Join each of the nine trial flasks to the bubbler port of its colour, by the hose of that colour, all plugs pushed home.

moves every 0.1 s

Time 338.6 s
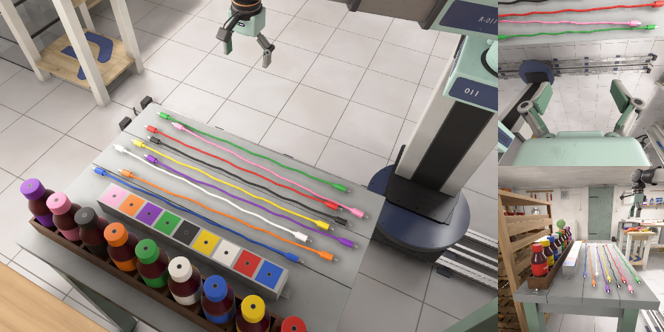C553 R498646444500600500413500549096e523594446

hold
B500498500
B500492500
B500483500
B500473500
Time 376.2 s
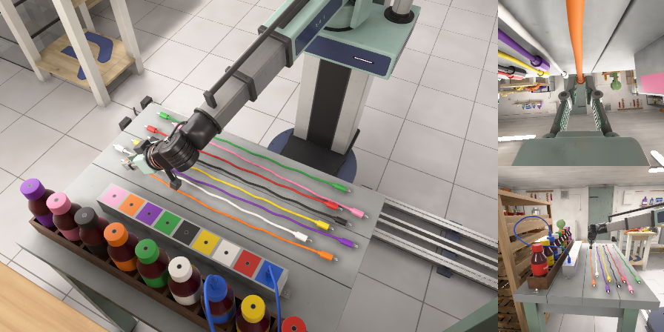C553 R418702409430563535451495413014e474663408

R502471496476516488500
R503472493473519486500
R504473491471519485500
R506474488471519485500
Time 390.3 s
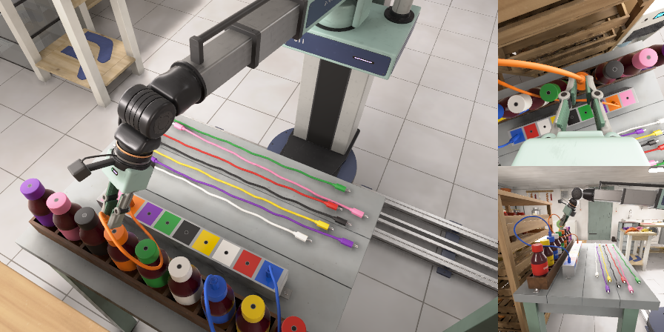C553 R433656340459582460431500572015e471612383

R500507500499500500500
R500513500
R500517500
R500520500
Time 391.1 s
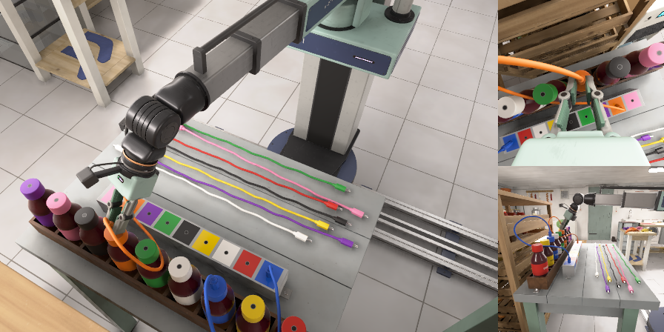C553 R433663340457580458431500572015e472619384

hold
R499514498
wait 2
R499510499
R499507499
R499503499
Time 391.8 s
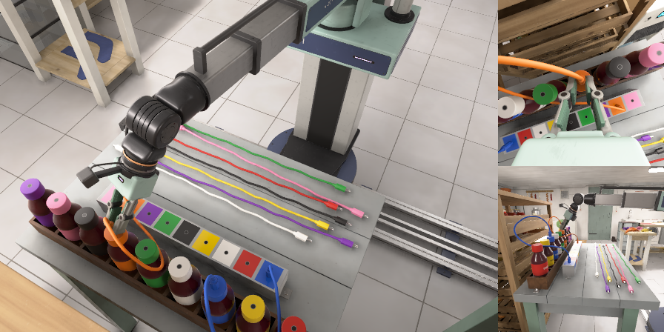C553 R433663340457580458431500572015e472619384

R500501500
R500500500
hold
R500500500
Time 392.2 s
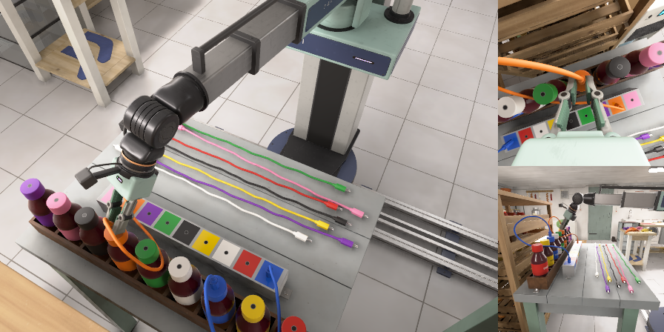C553 R433663340458581459431500572015e472618384

hold
hold
R500500500500500500512
hold
hold
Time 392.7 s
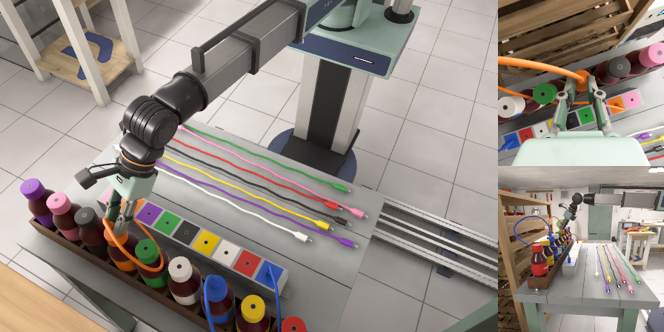C553 R433663340458581459431500572027e472618384

hold
R503498503
R508495508
R517490516501500498500
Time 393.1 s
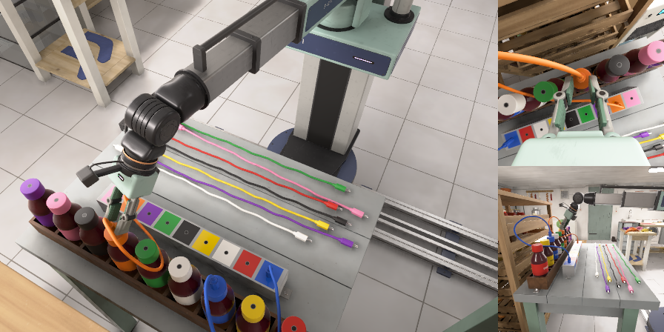C553 R435662342458581460431500572027e472617385

R527484526501502496500
R537482533501505490500
R545483539502510484500
R550487541503514477500
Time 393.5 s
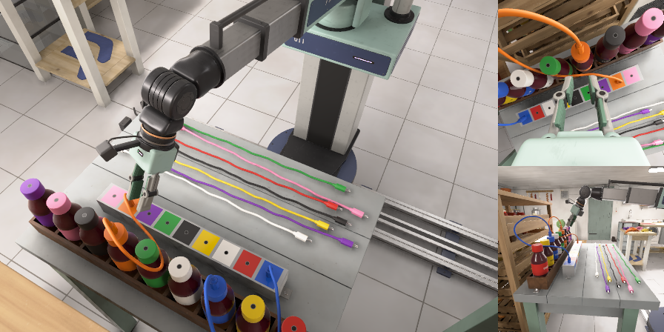C553 R447656352466586463436507576027e479611393

R553491542504517472500
R556495541505519469500
R558498538505520467500
R560503532505520466500
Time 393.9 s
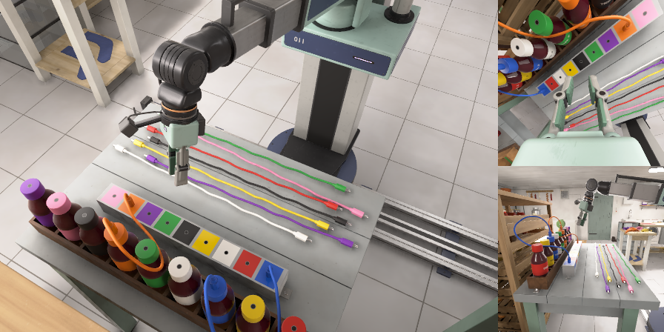C553 R465654366490596472459521588027e484605401

R562508525505520466500
R564515515504519466500
R564522505505520466500
R562527496505520466500
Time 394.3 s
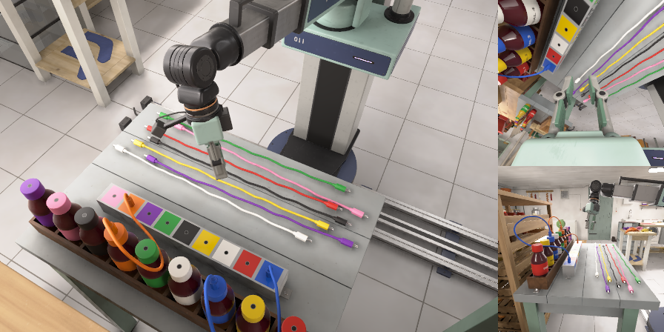C553 R486659371521595475489527596027e488608405

R560531489505520466500
R559533484504520466500
R558534482504520466500
R557534481504520466500
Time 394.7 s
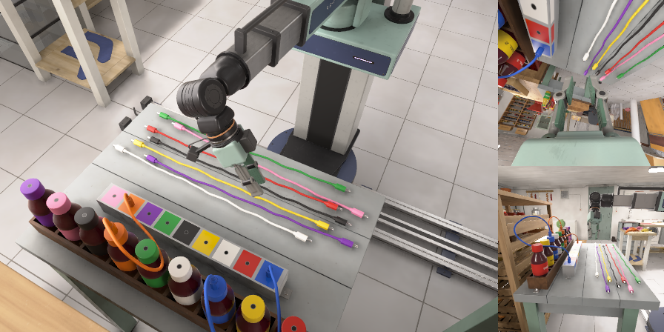C553 R505670366549583472520521596027e491622403

R556534481504520467500
R555535481504519469500
R554536482504517472500
R544542485503513478500
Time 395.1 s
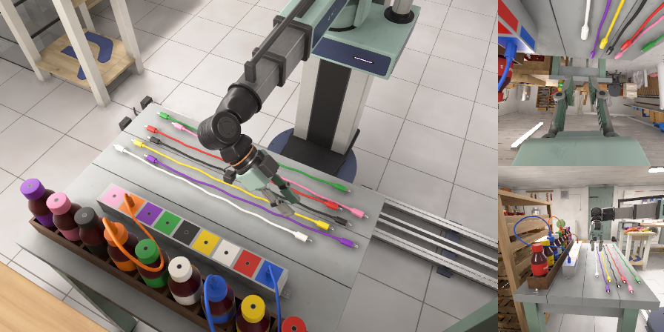C553 R523681360567564463544506590027e496640402

R529549490502509485500
R514550495501505491500
R504543498
R501529499
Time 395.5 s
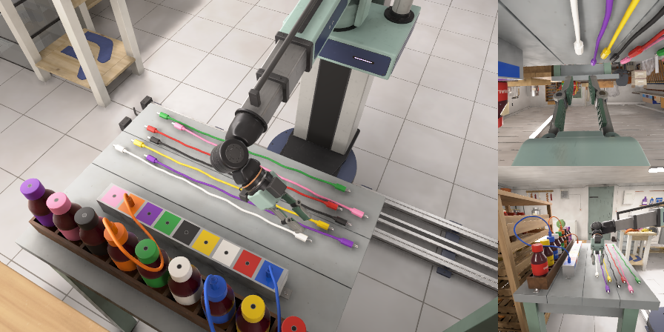C553 R528696358572557460549499587027e500657402

hold
R500506500
hold
hold
hold
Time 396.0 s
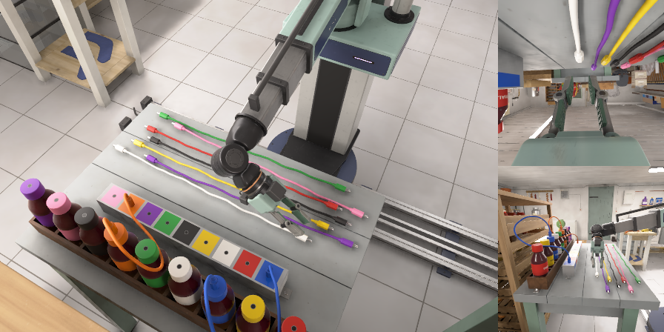C553 R528699358572557460549499587027e500660402

R500507499
R501515499
R501521499500501500500
R501523499
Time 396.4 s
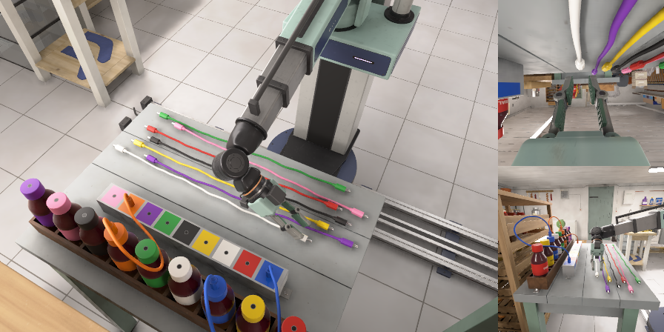C553 R529703358571557460550499587027e500663402

R501522500
R500519499
R500513500
hold
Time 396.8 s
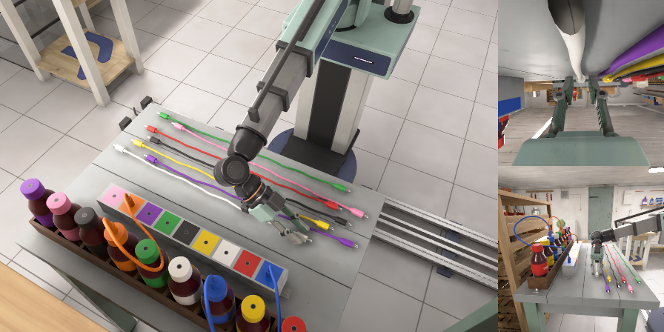C553 R529709358571557459550499587027e500669401

hold
R500500500500500501473
hold
hold
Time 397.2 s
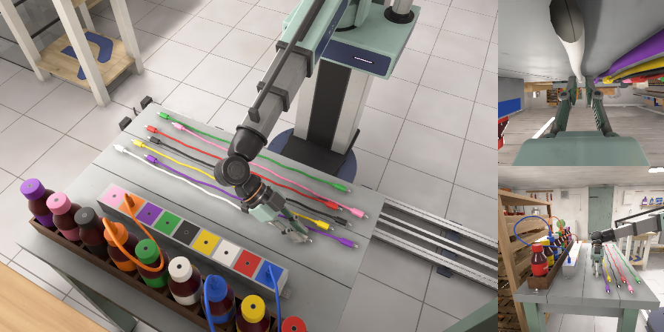C553 R529709358571558459550500587015e500669402

hold
hold
hold
R500492500
R500484500500499501500
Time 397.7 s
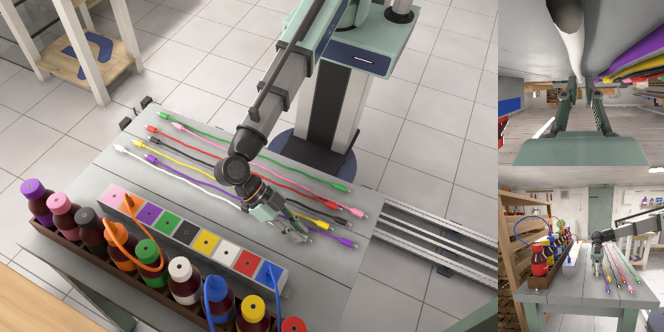C553 R529708357571558459550500587015e500669402

R499474499499496505500
R498470498498493511500
R496467495497488520500
R494467493497485526500
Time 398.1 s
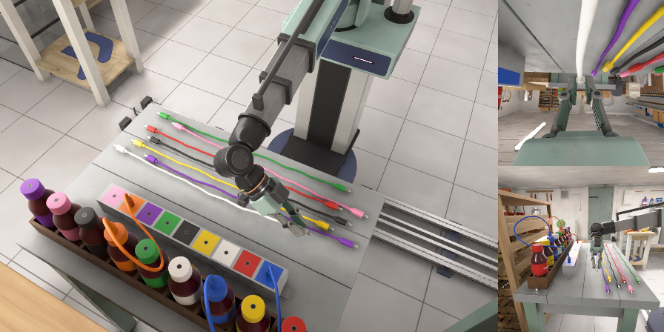C553 R528699357565567464542508591015e502658400

R491469489497482531500
R489471486497481532500
R487473483496480533500
R485475480496480533500
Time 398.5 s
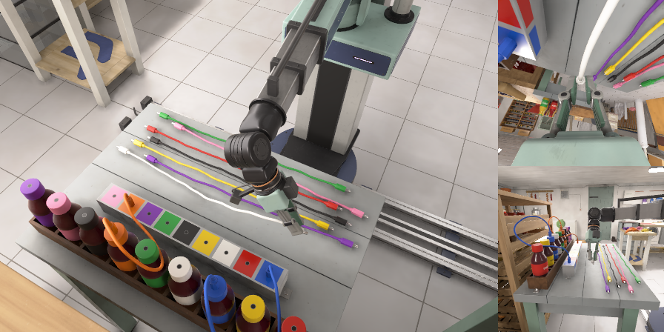C553 R524689352544586473515522596015e509640391

R482477479496480533500
R479479479496480533500
R475481482496480532500
R470483486496481532500
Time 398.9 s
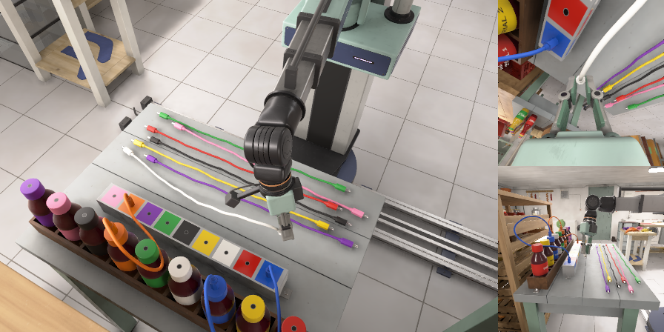C553 R517682346516596476483526595015e516629383

R467488492496481533500
R464492497496481533500
R463497502496480533500
R463500505496480533500
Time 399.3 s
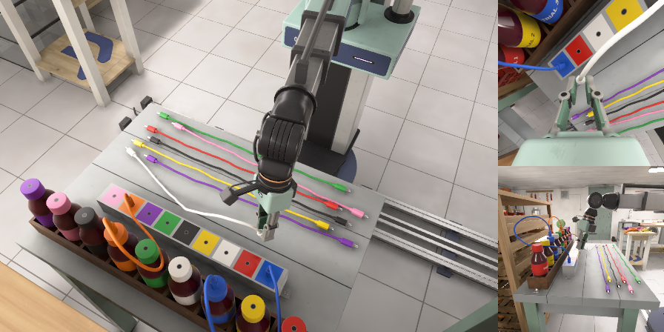C553 R505680345486595472454519587015e521626384

R463504506496481533500
R464506504496482531500
R466511499497485525500
R469515495498489518500
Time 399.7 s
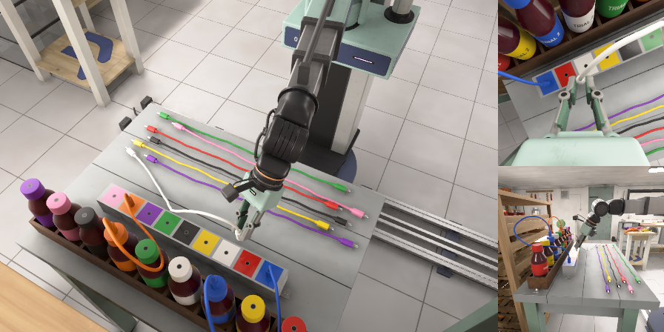C553 R494682345462585463434503575015e523632390

R475517491498494510500
R481517490
R489511492
R494506496500500501500
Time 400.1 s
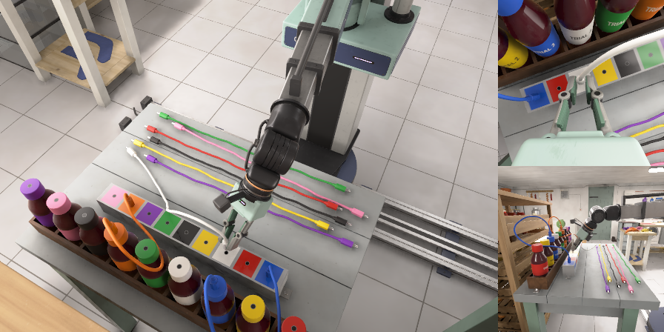C553 R488687342458582460431500573015e520638389

hold
hold
hold
hold
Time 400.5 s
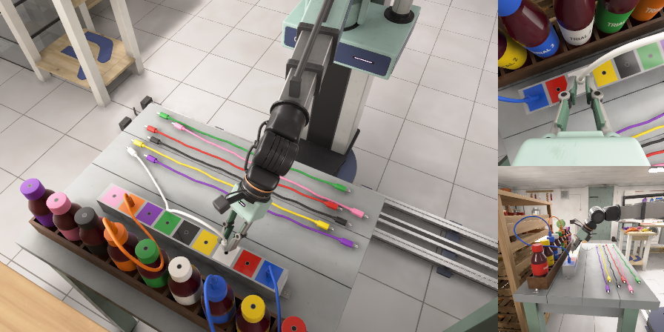C553 R487687342458582460431500573015e520639388

hold
R500503500
R500507500500500499500
R500513500
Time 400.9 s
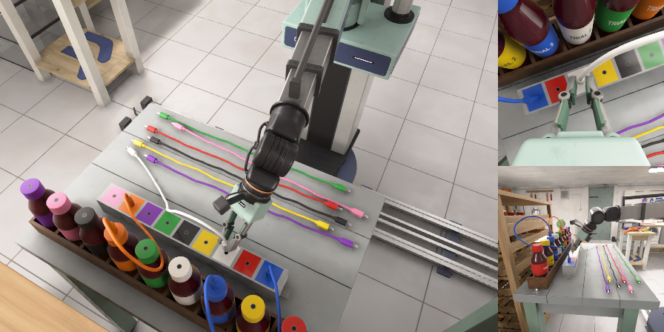C553 R487688343458582461431500573015e520639388

R500517500
R500520500
R501522500
R500522500
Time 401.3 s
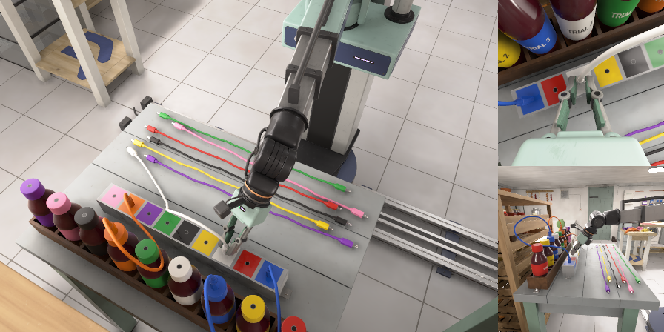C553 R487693342458581459431500573015e520644389

R500518500
R500513500
hold
hold
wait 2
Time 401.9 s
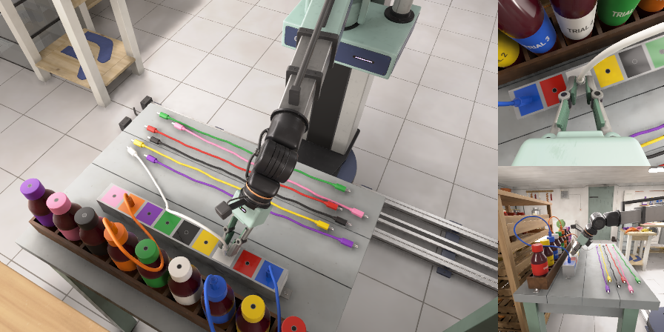C553 R487694342457580459431500572015e520645389

R499508499
R499504499
R499500499
R499497499
